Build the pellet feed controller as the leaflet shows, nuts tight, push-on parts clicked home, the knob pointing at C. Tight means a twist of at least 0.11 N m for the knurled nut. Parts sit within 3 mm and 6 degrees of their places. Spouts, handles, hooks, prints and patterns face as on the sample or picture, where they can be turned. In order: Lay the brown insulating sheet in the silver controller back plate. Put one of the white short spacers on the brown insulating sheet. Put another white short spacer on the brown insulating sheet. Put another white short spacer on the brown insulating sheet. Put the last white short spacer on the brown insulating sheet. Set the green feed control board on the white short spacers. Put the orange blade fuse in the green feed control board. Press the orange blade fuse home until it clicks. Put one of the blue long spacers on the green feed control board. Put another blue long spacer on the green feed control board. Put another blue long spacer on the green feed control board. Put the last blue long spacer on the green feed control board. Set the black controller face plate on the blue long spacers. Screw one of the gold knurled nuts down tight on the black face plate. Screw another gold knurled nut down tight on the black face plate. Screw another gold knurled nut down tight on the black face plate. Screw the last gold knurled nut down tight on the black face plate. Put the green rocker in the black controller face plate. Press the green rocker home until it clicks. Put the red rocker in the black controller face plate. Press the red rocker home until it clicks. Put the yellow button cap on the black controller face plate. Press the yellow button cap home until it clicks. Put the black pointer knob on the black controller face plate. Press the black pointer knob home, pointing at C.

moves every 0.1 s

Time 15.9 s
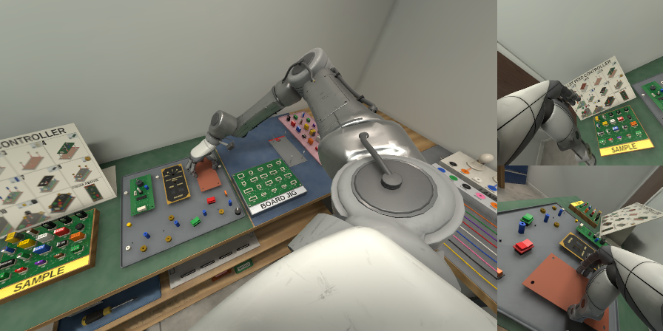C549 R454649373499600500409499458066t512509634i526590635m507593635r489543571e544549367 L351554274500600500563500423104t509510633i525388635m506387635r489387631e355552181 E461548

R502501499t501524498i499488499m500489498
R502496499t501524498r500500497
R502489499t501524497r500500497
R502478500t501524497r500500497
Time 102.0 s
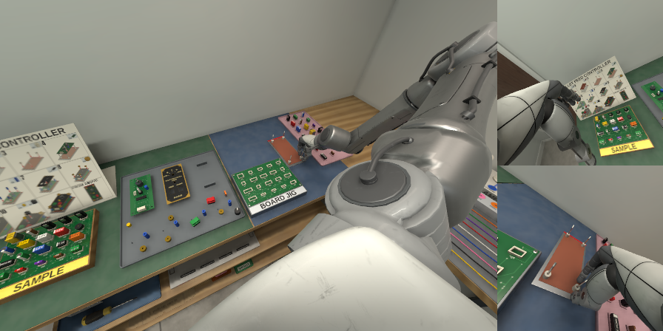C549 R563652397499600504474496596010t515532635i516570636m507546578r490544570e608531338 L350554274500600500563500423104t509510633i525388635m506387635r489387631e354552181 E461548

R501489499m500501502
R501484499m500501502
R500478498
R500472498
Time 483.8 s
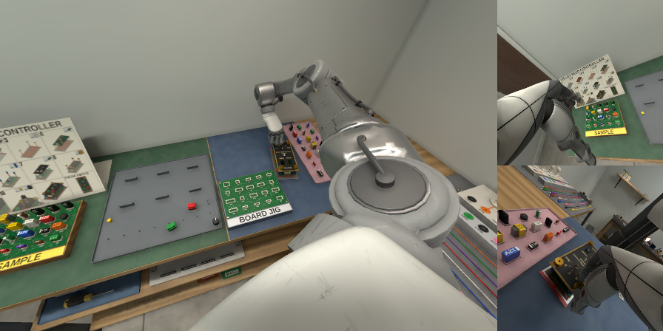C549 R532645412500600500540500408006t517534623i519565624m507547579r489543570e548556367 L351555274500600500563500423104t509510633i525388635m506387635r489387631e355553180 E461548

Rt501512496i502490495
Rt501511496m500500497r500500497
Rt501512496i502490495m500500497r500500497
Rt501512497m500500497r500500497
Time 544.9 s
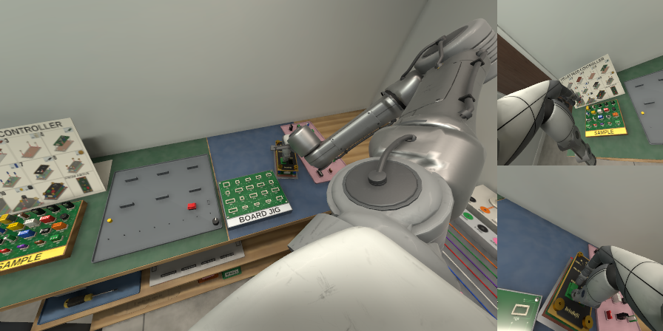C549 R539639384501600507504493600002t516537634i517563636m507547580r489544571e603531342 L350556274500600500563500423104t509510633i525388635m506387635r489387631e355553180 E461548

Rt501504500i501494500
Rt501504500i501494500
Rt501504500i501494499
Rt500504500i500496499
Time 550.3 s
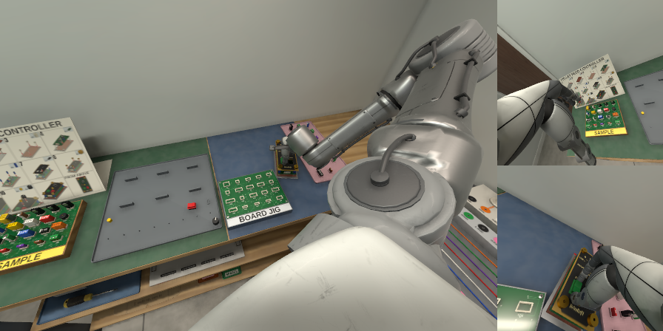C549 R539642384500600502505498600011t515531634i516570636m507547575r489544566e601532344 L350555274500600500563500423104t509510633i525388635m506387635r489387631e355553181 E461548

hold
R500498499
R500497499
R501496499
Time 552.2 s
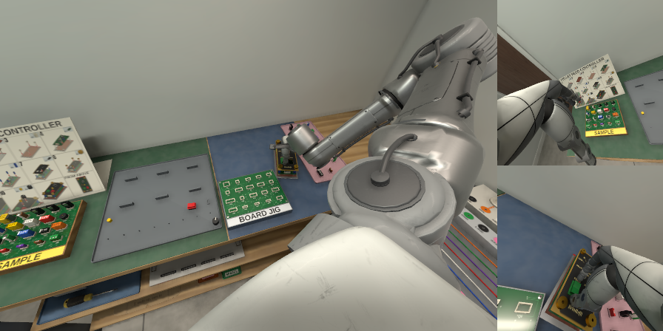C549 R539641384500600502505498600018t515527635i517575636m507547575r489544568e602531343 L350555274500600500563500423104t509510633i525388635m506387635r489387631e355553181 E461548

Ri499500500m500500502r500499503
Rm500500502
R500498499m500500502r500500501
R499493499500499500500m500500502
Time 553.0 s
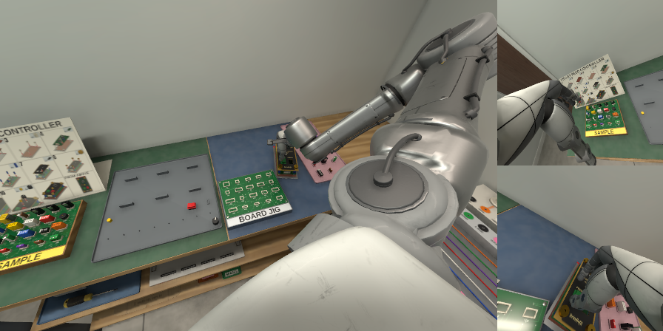C549 R532635385500600502493498600019t514526635i516575636m507547579r489544571e602529343 L350555274500600500563500423104t509510633i525388635m506387635r489387631e354553181 E461548

R456496503500479500500
R453499500500477500500e479504518
R455499496501477500500e476503518
R456498491501477501500
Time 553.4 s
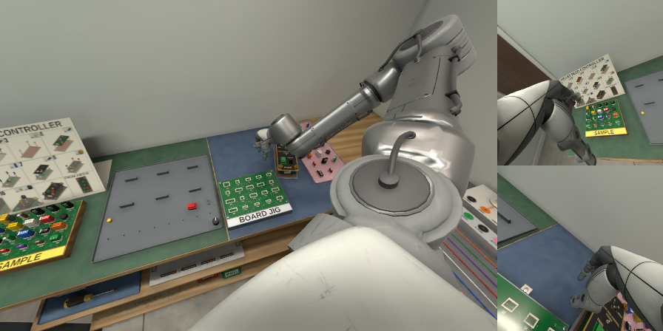C549 R512635384500600502460498592019t514526635i516575636m507547579r489544571e594531349 L351556274500600500563500423104t509510633i525388635m506387635r489387631e355553180 E461548

R457499487500477501500
R457499483500477501500
R457499480500477501500
R459499477500477500500
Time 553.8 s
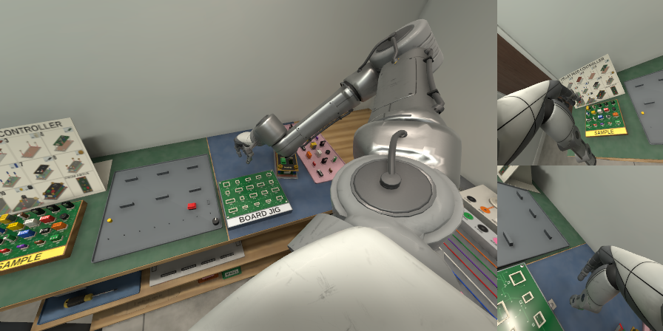C549 R493635377499600502431498573019t514526635i516575636m507547579r489544571e585534355 L351555274500600500563500423104t509510633i525388635m506387635r489387631e355553180 E461548

R460499474500477500500e473500514
R461499471499477501500
R461498468499477501500
R462499465500477500500
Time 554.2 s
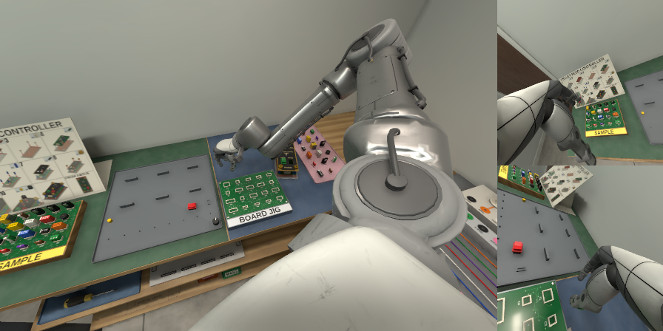C549 R476635365499600501411498545019t514526635i516575636m507547579r489544571e574535360 L351556274500600500563500423104t509510633i525388635m506387635r489387631e355553180 E461548

R462499464500477500500e463501512
R463499463500477501500e461498511
R463499461499477501500
R465499459499477500500
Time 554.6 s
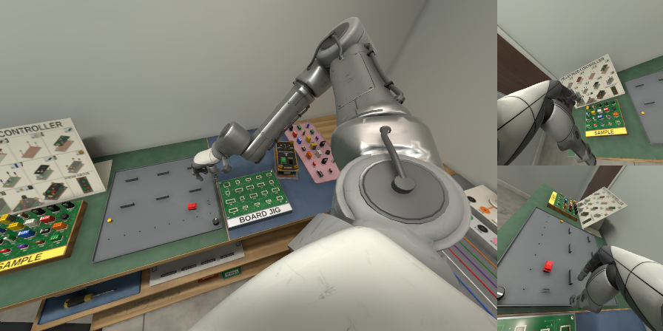C549 R460636348498600500401498512019t514526635i516575636m507547579r489544571e557534365 L351556274500600500563500423104t509510633i525388635m506387635r489387631e355553180 E461548

R466500459500478500500
R470505463500481501500
R475512468499484501500
R484518479499489500500
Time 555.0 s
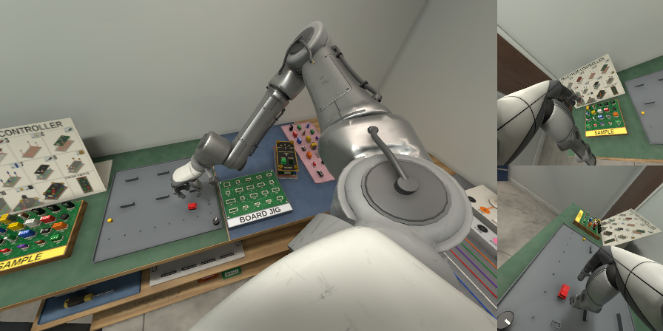C549 R448639334498600500401498485019t514526635i516575636m507547579r489544571e540537367 L351556274500600500563500423104t509510633i525388635m506387635r489387631e355553180 E461548

R493520490500495500500
R499513497500499501500
hold
hold
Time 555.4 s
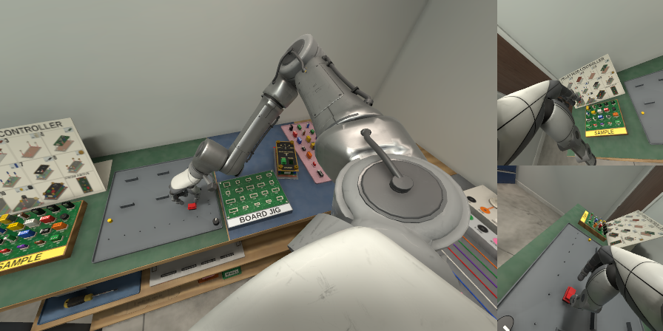C549 R446644332498600500402498483019t514526635i516575636m507547579r489544571e536542367 L351556274500600500563500423104t509510633i525388635m506387635r489387631e355553180 E461548

R502499500500500500500
hold
R501501500
R501507501500499500500
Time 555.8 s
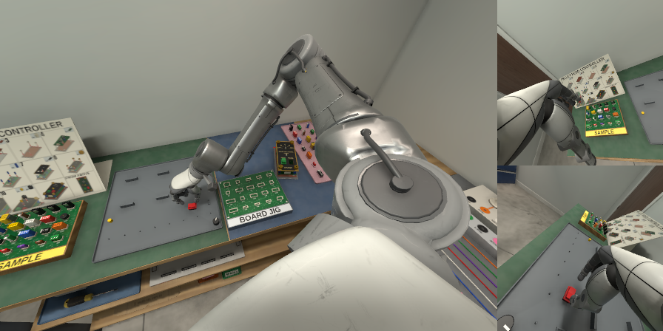C549 R446645332498600500402498482019t514526635i516575636m507547579r489544571e536542367 L351556274500600500563500423104t509510633i525388635m506387635r489387631e355553180 E461548

R501513502500498500500
R502514502
R502512501
R501509500
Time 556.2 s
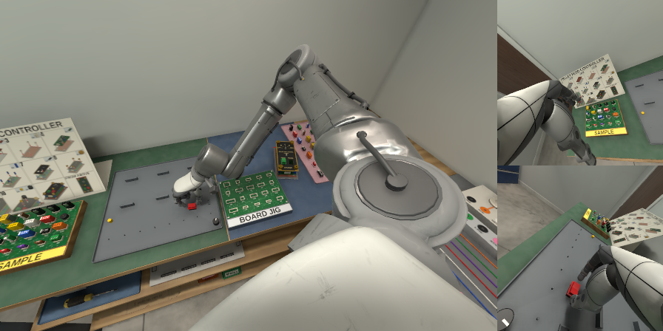C549 R447651333499600499402499481019t514526635i516575636m507547579r489544571e536548367 L351556274500600500563500423104t509510633i525388635m506387635r489387631e355553180 E461548

R501507500
hold
R501501499
hold
hold
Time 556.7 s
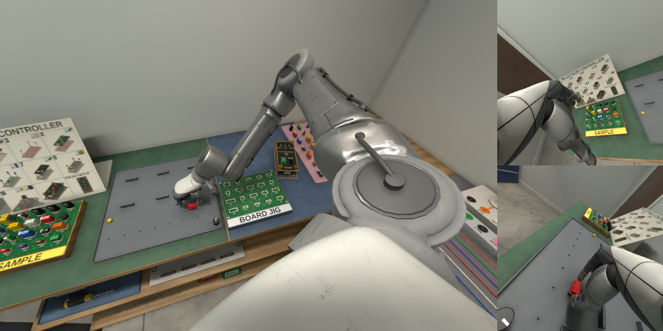C549 R447652333499600499402498481019t514526635i516575636m507547579r489544571e536550367 L351556274500600500563500423104t509510633i525388635m506387635r489387631e355553180 E461548

hold
hold
R502499500
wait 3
Rt501505500i500495500
Rt501507500i500493500
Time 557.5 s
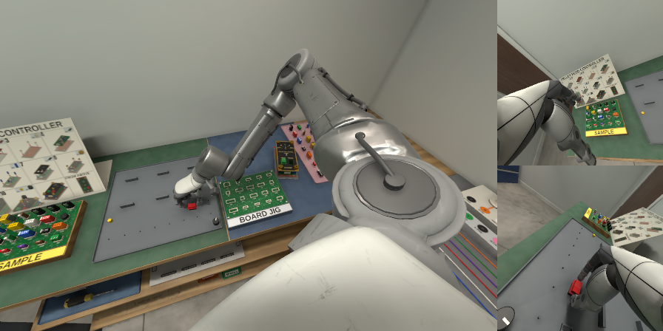C549 R447652333499600499402498481018t515527635i516575636m507547579r489544571e536550367 L351556274500600500563500423104t509510633i525388635m506387635r489387631e355553180 E461548

Ri500493500
Rt501506500i501493500
Rt501506498i501493498
Rt501509497i502491497m500500498r500500498
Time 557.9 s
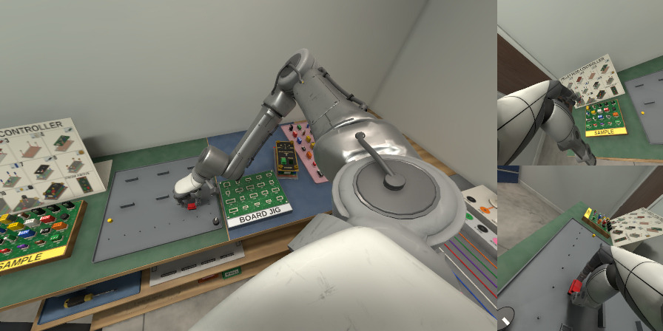C549 R447652333498600500402498481011t515531635i516570637m507547580r489544571e536550367 L351556274500600500563500423104t509510633i525388635m506387635r489387631e355553180 E461548

Rt501508497i501492497m500500497r500500497
Rt501513497i501489497m500500496r500500497
Rt501514497i501488497m500500497r500500497
Rt502515497i502487497m500500497r500500497
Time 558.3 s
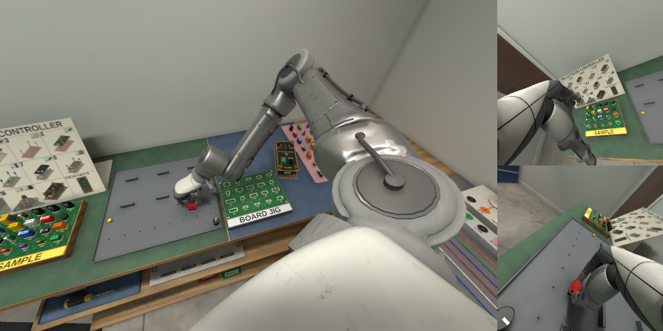C549 R447652333499600499402498481010t515532634i516569636m507547576r489544568e536550367 L351556274500600500563500423104t509510633i525388635m506387635r489387631e355553180 E461548

Rt501515496i502485496m500500497r500500497
R501497500t501516496i502484496m500500497r500500497
R501492500t502517495i503483495m500500497r500501497
R501486500t502517495i503482495m500500497
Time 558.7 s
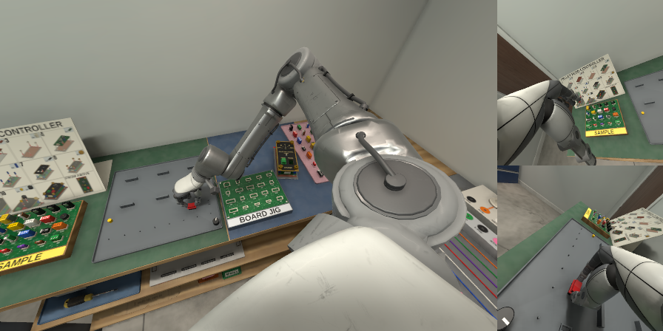C549 R447651333498600499402498481010t515532635i516569636m507547572r489544564e537548367 L351556274500600500563500423104t509510633i525388635m506387635r489387631e355553180 E461548

R502480499t502517495m500500497r500501498e498478500
R504471500500498500500t502517495m500501497r500501498
R508462503500497500500t501517495
R519465508501493501500t502517495m500501498r500501499
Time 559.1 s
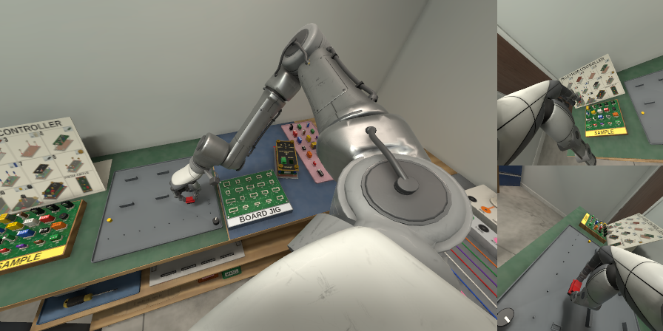C549 R448638334498600500402498479010t515532635i517569636m507548569r489545561e538535367 L351555274500600500563500423104t509510633i525388635m506387635r489387631e355553180 E461548

R534477515501488502500t502517495r499501499
R544488521501484502500t502517495
R548496523501483502500t502517495
R548500523501483501500t502517495
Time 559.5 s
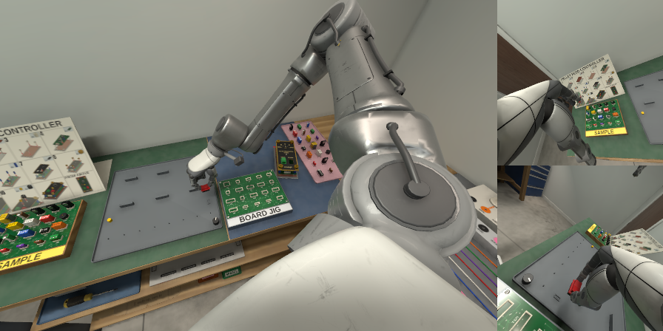C549 R464632342494600501409495459010t515532635i517569636m507548568r488546560e554526364 L351555274500600500563500423104t509510633i525388635m506387635r489387631e355553180 E461548

R548501523501483501500t502517495
R547500523501482502500t502517495e532503493
R548500523501482502500t502517495e537511492
R550502523500483502500t502517495e536513491
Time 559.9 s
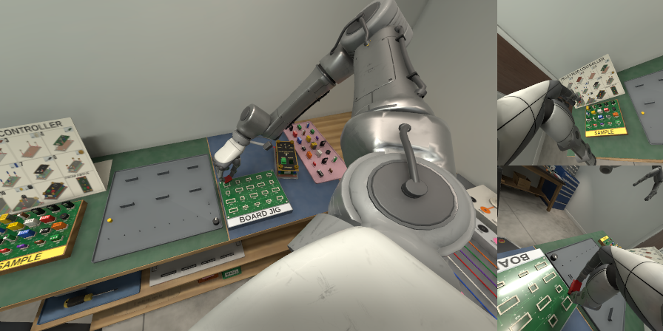C549 R484632352490599502423493437010t515532635i517569636m507548568r488546560e570526360 L351555274500600500563500423104t509510633i525388635m506387635r489387631e355553180 E461548

R550502523500483502500t502517495e531515491
R549501524500482501500t502517495e525512492
R549501524500482501500t502517495e516506494
R547500523500483502500t502517495e512506495
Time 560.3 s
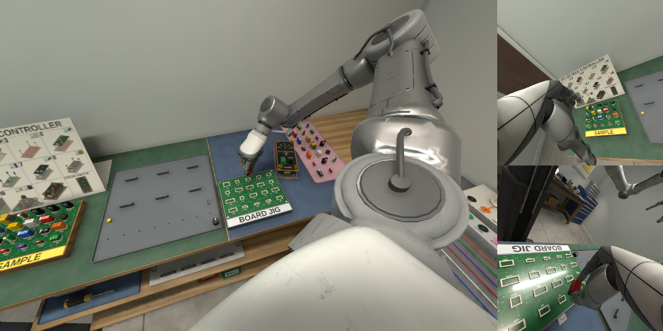C549 R504632362486599499442491419010t515532635i517569636m507548568r488546560e582530356 L351555274500600500563500423104t509510633i525388635m506387635r489387631e355553180 E461548

R547500523500483502500t502517495e511509496
R548501523500483501500t502517495e506507498
R549501523499482501500t502517495
R548501523499482502500t502517495
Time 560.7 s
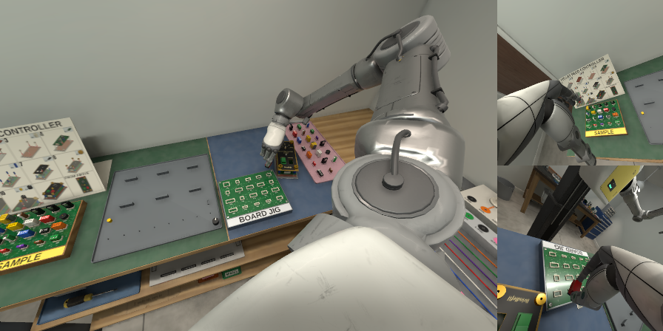C549 R524632372483598494464489407010t515532635i517569636m507548568r488546560e587532354 L351555274500600500563500423104t509510633i525388635m506387635r489387631e355553180 E461548

R547501523499483502500t502517495
R545501522499483501500t502517495
R542502520500484500500t502517495
R533506516500488500500t502517495
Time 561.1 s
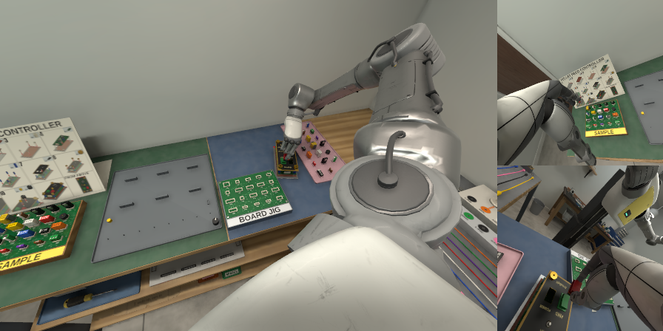C549 R543632381481598489488486402010t515532635i517569636m507548568r488546560e586536355 L351555274500600500563500423104t509510633i525388635m506387635r489387631e355553180 E461548

R523511510500492500500t502517495
R513512505500495500500t502517495
R505506501t502517495
Rt502517495
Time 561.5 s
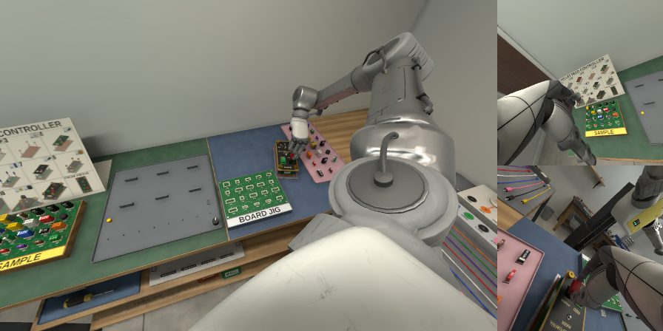C549 R549636384481597487496486401010t515532635i517569636m507548568r488546560e584539356 L351555274500600500563500423104t509510633i525388635m506387635r489387631e355553180 E461548

Rt502517495
Rt502517495
Rt502517495
Rt502517495
Rt502517495
Rt502517495
R500499498t502517495
Rt502517495
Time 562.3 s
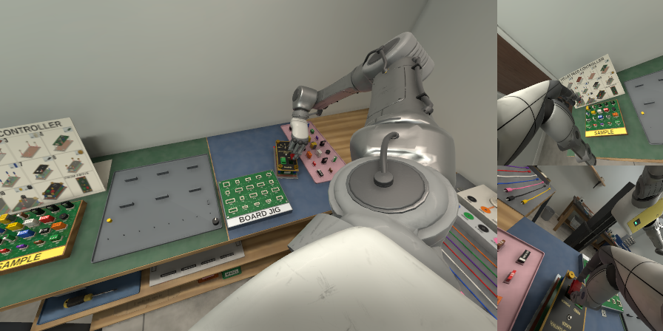C549 R549636384482597487496486401010t515532635i517569636m507548568r488546560e584539356 L351555274500600500563500423104t509510633i525388635m506387635r489387631e355553180 E461548

Rt502517495
R499500499t502517495
R498504498t502517495
R497507497t502517495
R498506497t502517495
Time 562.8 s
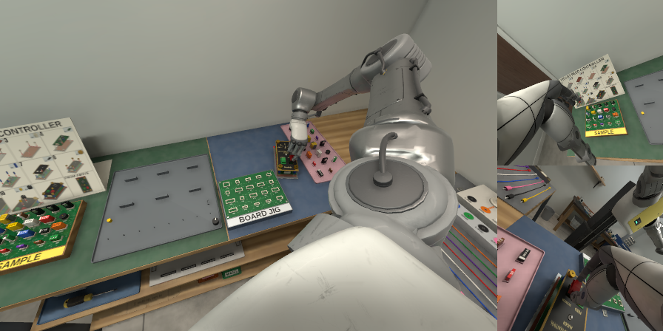C549 R548638384482597487496486401010t515532635i517569636m507548568r488546560e584540356 L351555274500600500563500423104t509510633i525388635m506387635r489387631e355553180 E461548

R500504498t502517495
R501502499
R502500500
R502499500
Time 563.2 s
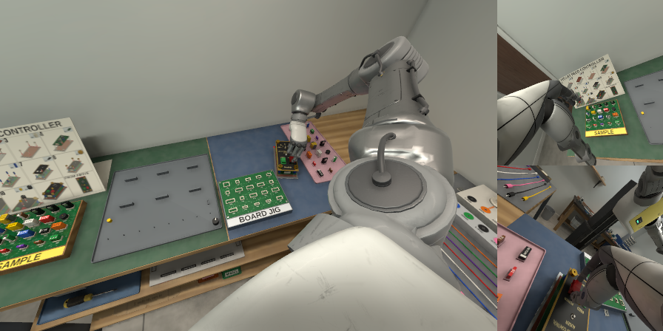C549 R549640384482597487496486401010t515532635i517569636m507548568r488546560e583541357 L351555274500600500563500423104t509510633i525388635m506387635r489387631e355553180 E461548

R502499500500500499500
R501499500501500497500
R499500499503500496500e494496503
R498501498504500495500t502516496i503482494
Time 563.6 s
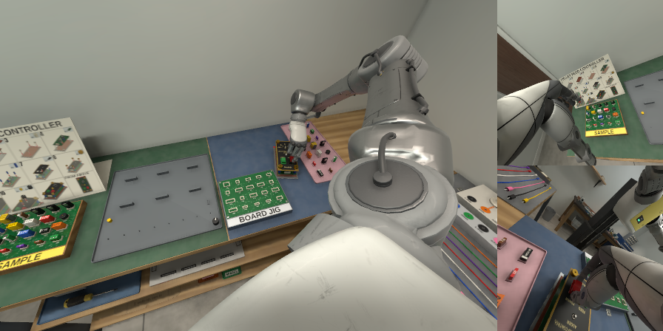C549 R549640384485598488496488401010t516533634i517569636m507548568r488546560e583540357 L351555274500600500563500423104t509510633i525388635m506387635r489387631e355553180 E461548

R498501498504500494500t502516496
R498501498505500494500t502516496
R497501498505500493500t502517495
R497502497504500493500t502516495e498501501
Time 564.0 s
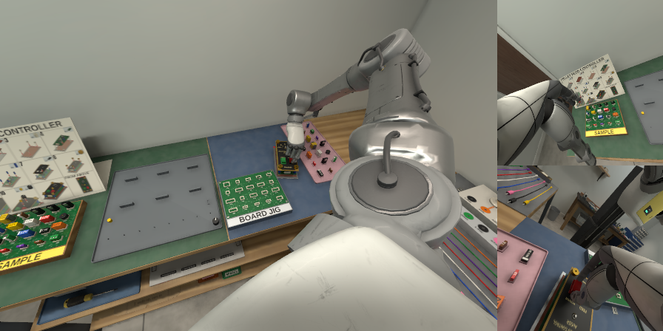C549 R548641384494600495495495400010t516533635i517569636m507548568r488546560e582538357 L351555274500600500563500423104t509510633i525388635m506387635r489387631e355553180 E461548

R497503497504500494500
R499503498
R500501498
R500500499
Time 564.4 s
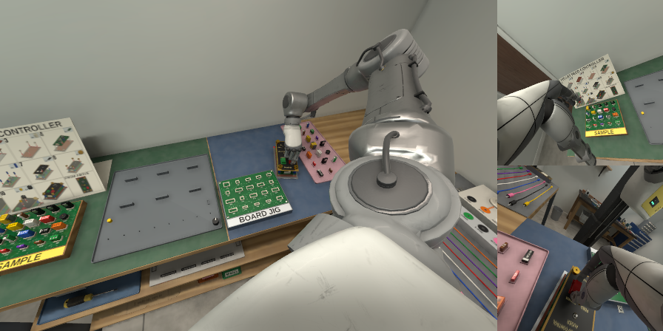C549 R548642383500600498495498400010t515532635i517569636m507548568r488546560e582538357 L351555274500600500563500423104t509510633i525388635m506387635r489387631e355553180 E461548

hold
hold
Rt501513497i501486496
Rt500504499i500495499
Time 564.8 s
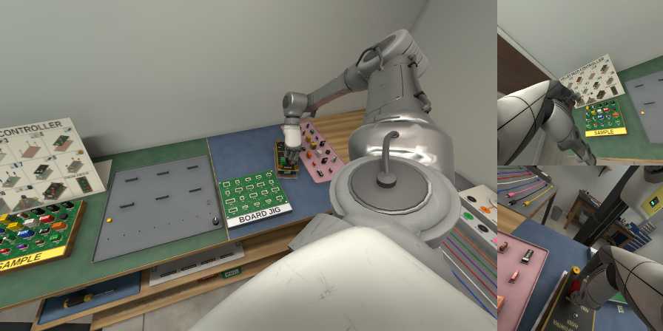C549 R547642383500600498495498400010t515532635i517569636m507548568r488546560e582538357 L351555274500600500563500423104t509510633i525388635m506387635r489387631e355553180 E461548

Rt500499500i500501500
hold
Rt500499500i501501500
hold
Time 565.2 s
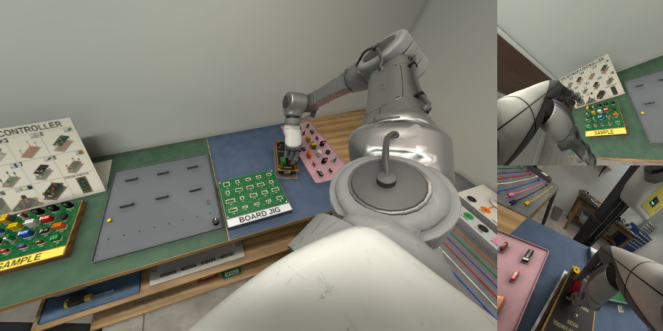C549 R547642383500600498495498400013t515530635i517571636m507548568r488546560e582538357 L351555274500600500563500423104t509510633i525388635m506387635r489387631e355553180 E461548

Rt500497500i500502500
Rt499495499i499505499m500499504r500499503
Rt499496500m500498507r501498506
Rt500499499i499502499m500498508r501497507
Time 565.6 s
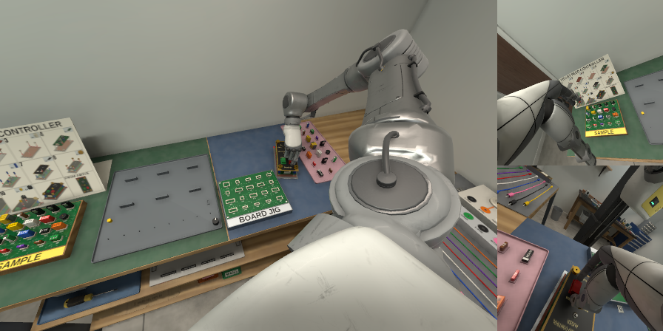C549 R547642383500600498495498400018t515526634i517575636m507547571r489545563e582538357 L351555274500600500563500423104t509510633i525388635m506387635r489387631e355553180 E461548

Rt500501500i500499500m500500507r501498507
R500497498m500501505r500499505
R500494498499500499500
R499491499497500500500m500500502r500500502
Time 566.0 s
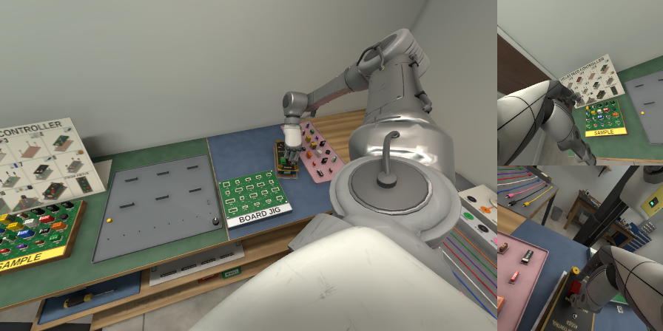C549 R547641383500600498495498400017t515527634i517575636m507547578r489543570e582538357 L351555274500600500563500423104t509510633i525388635m506387635r489387631e355553180 E461548

R499491499495500500500m500500502
R499494499
R500498499499500500500
R500499499
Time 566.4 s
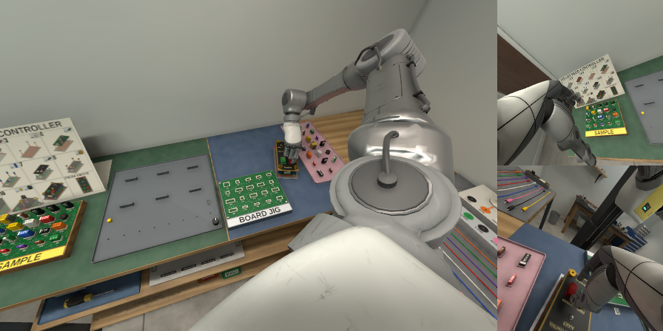C549 R547639383500600493495493400017t515527634i517574636m507547580r489543571e581538358 L351555274500600500563500423104t509510633i525388635m506387635r489387631e355553180 E461548

hold
Rt500502500i499498500
Rt501505500i500494500
hold
Rt501505500i501494500
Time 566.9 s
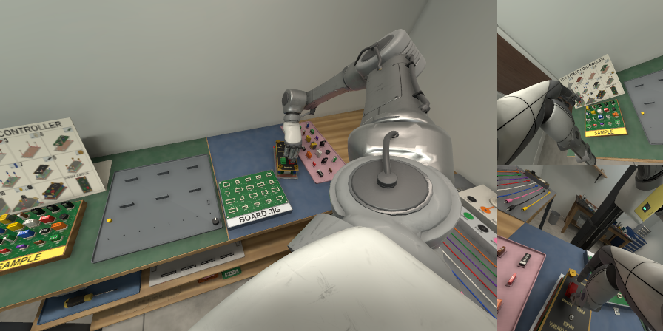C549 R547639383500600493495493400011t515531634i516570636m507547580r489543571e581538358 L351555274500600500563500423104t509510633i525388635m506387635r489387631e355553180 E461548

Rt501504500i501494500
Rt500504500i500494500
Rt500504500i500494500
Rt500504500i500494500
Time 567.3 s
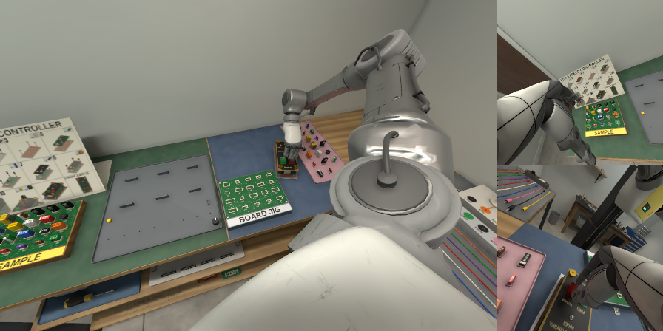C549 R547639383500600493495493400003t516536634i517563636m507547580r489543571e581538358 L351555274500600500563500423104t509510633i525388635m506387635r489387631e355553180 E461548

Rt501504500i501494500
Rt501504500i501493499
Rt501504500
Rt500504500
